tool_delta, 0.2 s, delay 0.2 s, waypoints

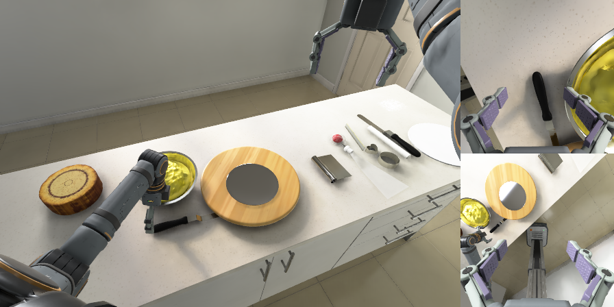R 218 220 426, 0 100 0, 91 0 -41, 106. L -250 704 413, -17 97 -15, -3 15 99, 106. Camera 1676, 0 70 71, 100 0 0

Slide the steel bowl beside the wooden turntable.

R500500501500500500500 L451502490499533476499
